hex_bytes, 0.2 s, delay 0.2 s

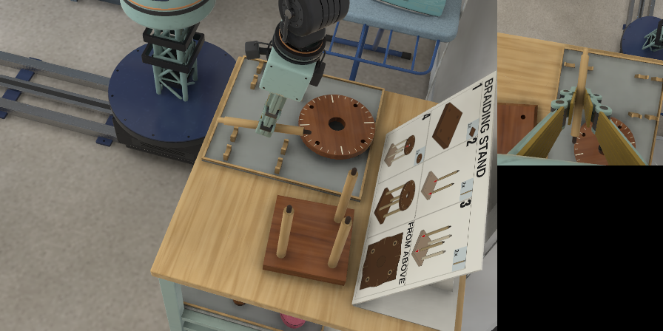R 71 988 767, -16 99 5, 26 -1 97, 16. Camera 1092, 3 83 55, 100 -3 0

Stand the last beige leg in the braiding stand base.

7BF74F7B27EE65D7D6FFF
